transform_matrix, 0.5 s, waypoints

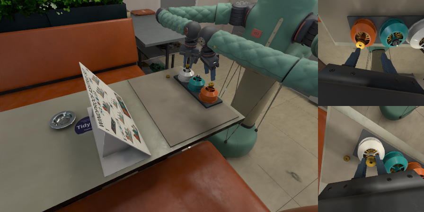R 578 -182 866, 0 0 -100, -55 83 0, 26. L 598 5 903, -26 10 -96, -37 -93 0, 60. Base. Camera 1242 450 1351, -43 -60 -68, -82 57 1
right matrix: -0.834 -0.551 -0.003 0.578 -0.551 0.834 -0.002 -0.182 0.004 0.000 -1.000 0.866; gripper: 0.026
left matrix: 0.892 -0.369 -0.263 0.598 -0.355 -0.929 0.102 0.005 -0.282 0.002 -0.959 0.903; gripper: 0.060
base: 0.000 0.000 0.000

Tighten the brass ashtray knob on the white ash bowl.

right matrix: -0.890 0.455 -0.001 0.578 0.455 0.890 0.000 -0.182 0.001 -0.001 -1.000 0.864; gripper: 0.018
left matrix: 0.920 -0.011 -0.392 0.592 -0.010 -1.000 0.003 -0.016 -0.392 0.001 -0.920 0.899; gripper: 0.068
